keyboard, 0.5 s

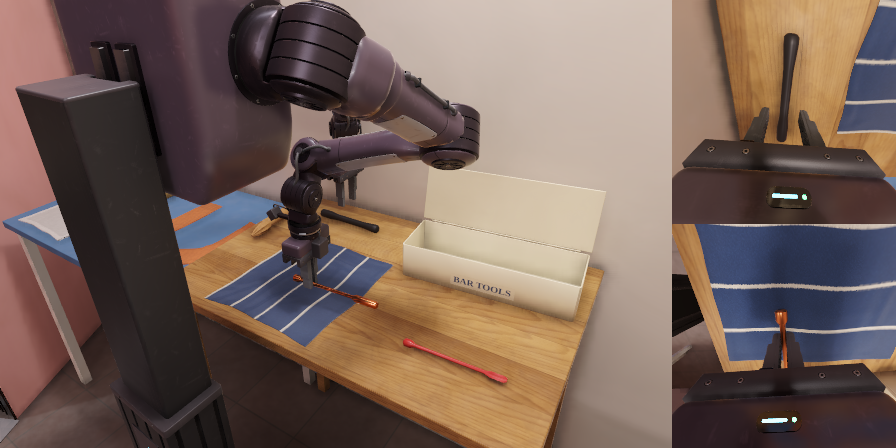R -89 599 851, 0 100 0, 54 0 84, 7. L 0 579 1219, 0 100 0, -61 0 -79, 42. Base. Camera 659, -3 48 88, 100 5 0

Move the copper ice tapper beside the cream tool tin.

R> a80 f8 w78 e3 x7 L> a1 w1
